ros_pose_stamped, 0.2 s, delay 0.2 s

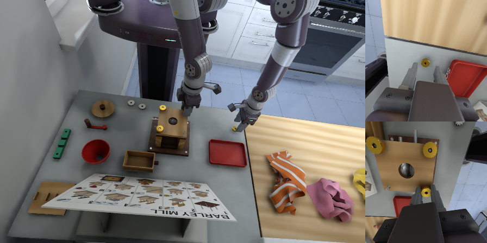R 362 167 143, 0 0 -100, -97 -26 0, 25. L 333 425 52, 0 0 -100, 100 1 0, 44. Base. Camera 804 91 716, -56 9 -83, -5 99 15
right_pose: {position: {x: 0.3623, y: 0.1668, z: 0.1433}, orientation: {x: -0.794, y: 0.608, z: 0.001, w: 0.000}}
right_gripper: {position: 0.0246}
left_pose: {position: {x: 0.3333, y: 0.4254, z: 0.0518}, orientation: {x: 0.705, y: 0.709, z: -0.001, w: 0.002}}
left_gripper: {position: 0.0440}
base: {forward: 0.0000, left: 0.0000, turn_left: 0.000}

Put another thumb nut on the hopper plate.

right_pose: {position: {x: 0.3638, y: 0.1656, z: 0.1423}, orientation: {x: -0.533, y: 0.846, z: 0.001, w: 0.000}}
right_gripper: {position: 0.0000}
left_pose: {position: {x: 0.3335, y: 0.4253, z: 0.0518}, orientation: {x: 0.705, y: 0.709, z: -0.001, w: 0.001}}
base: {forward: 0.0001, left: 0.0002, turn_left: 0.000}
